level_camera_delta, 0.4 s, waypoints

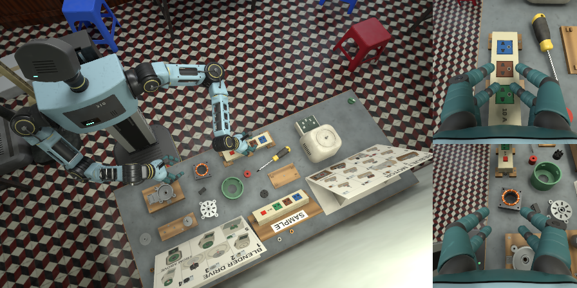R -185 1097 288, 61 75 27, 41 0 -91, 49, tips 19 -33 131, 19 32 131, -19 32 131, -19 -32 131. L 151 1185 435, 61 75 27, 41 -1 -91, 32, tips 19 24 131, 19 -24 131, -19 -16 128, -19 16 128. Base. Camera 2043, -1 94 34, 100 1 0

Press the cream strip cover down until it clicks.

R502501499500500500501t500500500i500500500m500500500r500500500 L501493500500500501501t500500500i500500500m500471505r500528504 B500500500
